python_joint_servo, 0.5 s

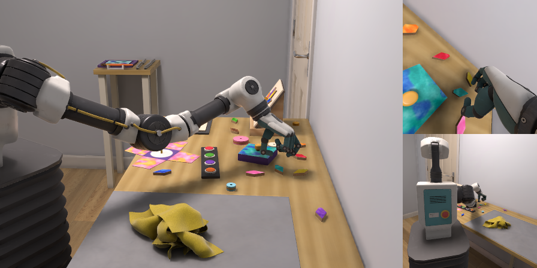R joints 60 22 49 -18 -83 45, 610 -543 39, -13 -6 -99, 43 -90 0, 22, tips 17 21 106, 17 73 107, 6 43 74, -10 41 65, -21 39 59. Torso joints 246. Base. Camera -559 -1095 568, 77 55 -33, 58 -82 -1
arm.servo_j([1.042, 0.390, 0.850, -0.322, -1.451, 0.785])
arm.gripper.move(0.022)
arm.move_thumb(0.017, 0.021, 0.106)
arm.move_index(0.017, 0.073, 0.107)
arm.move_middle(0.006, 0.043, 0.074)
arm.move_ring(-0.010, 0.041, 0.065)
arm.move_little(-0.021, 0.039, 0.059)
torso.move(0.246)
base.move(0.000, 0.000, 0.000)

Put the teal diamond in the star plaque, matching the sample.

arm.servo_j([1.031, 0.389, 0.843, -0.329, -1.434, 0.804])
arm.move_index(0.016, 0.073, 0.107)
arm.move_middle(0.006, 0.044, 0.074)
